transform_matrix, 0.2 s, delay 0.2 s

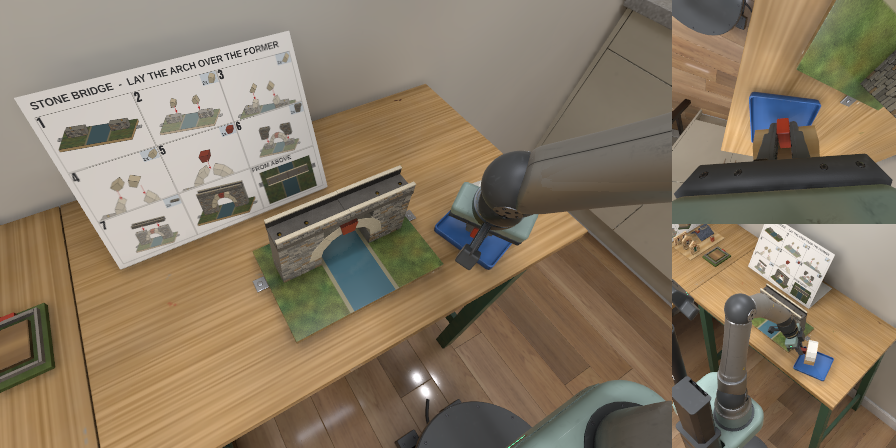R 429 -18 79, 20 -35 -92, 85 52 -1, 15. Camera 247 386 598, 48 -29 -82, -48 -88 3
matrix: -0.481 0.853 0.203 0.429 0.779 0.522 -0.348 -0.018 -0.402 -0.009 -0.915 0.079; gripper: 0.015

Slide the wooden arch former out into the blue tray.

matrix: -0.272 0.952 0.141 0.444 0.850 0.306 -0.428 -0.049 -0.451 0.003 -0.893 0.068; gripper: 0.000
